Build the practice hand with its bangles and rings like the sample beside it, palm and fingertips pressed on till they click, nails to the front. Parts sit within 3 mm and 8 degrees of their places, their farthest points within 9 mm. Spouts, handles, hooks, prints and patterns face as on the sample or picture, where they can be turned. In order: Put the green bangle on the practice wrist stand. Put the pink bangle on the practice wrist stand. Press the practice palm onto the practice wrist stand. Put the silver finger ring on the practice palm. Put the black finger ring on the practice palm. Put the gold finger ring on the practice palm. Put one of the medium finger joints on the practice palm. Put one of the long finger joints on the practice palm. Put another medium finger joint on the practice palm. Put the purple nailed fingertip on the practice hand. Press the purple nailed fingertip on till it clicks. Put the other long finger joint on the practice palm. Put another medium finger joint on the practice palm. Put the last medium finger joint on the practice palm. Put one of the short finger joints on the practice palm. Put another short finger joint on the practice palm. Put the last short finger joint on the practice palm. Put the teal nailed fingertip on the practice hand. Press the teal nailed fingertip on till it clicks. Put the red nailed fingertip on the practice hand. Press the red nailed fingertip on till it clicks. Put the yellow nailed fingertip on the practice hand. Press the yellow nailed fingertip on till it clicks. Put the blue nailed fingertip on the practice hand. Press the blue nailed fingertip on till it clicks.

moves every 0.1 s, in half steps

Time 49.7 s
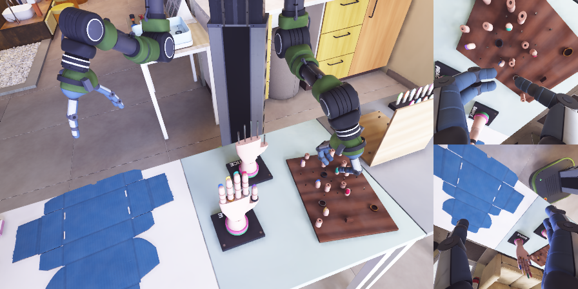C545 R406610393500600501557500582126t500425646i512574647m488574647e438601476 L574668378492599511563513423025t500521628i512479630m488479630e556606473

L455586417t500493497i500505498m500505498
L461584427t500499500i500501500m500501500
L470572447t500496498i500504499m500504499
L482556467t500503502i500499501m500498501
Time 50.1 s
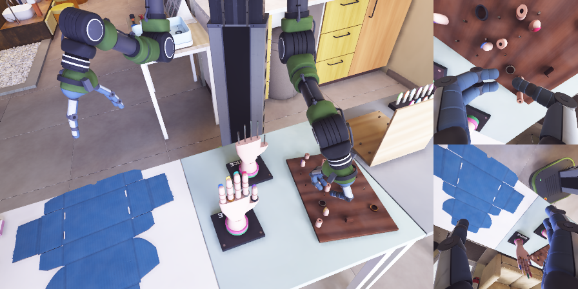C545 R406610392500600501557500582126t500425646i512574647m488574647e438601476 L568681366492599511563513423018t500518627i512482629m488482629e556604459

L490534485m500498501
hold
Lt500501501i500499501
hold
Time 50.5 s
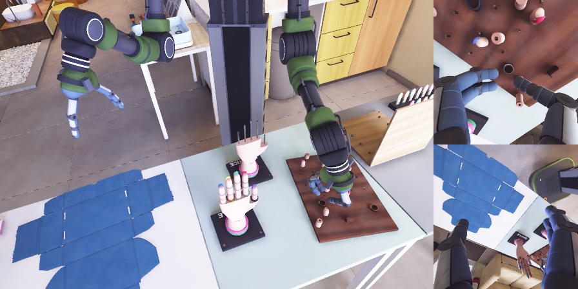C545 R406610393500600501557500582126t500425646i512574647m488574647e438601476 L567685365492599510563513423023t500521629i512481630m488480630e556604456

hold
hold
L500508500
L502520501
L502534501
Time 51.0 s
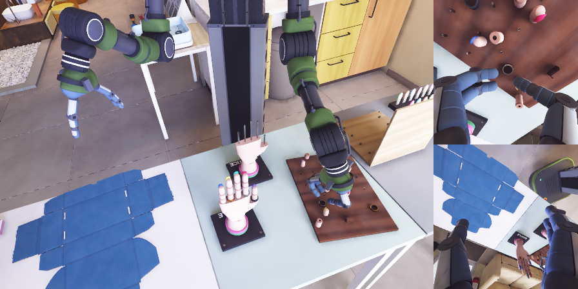C545 R406610393500600501557500582126t500425646i512574647m488574647e438601476 L567687364492599510563513423024t500521629i512480631m488480630e556603455

L501544503
L501544503
L501536503
L502526501
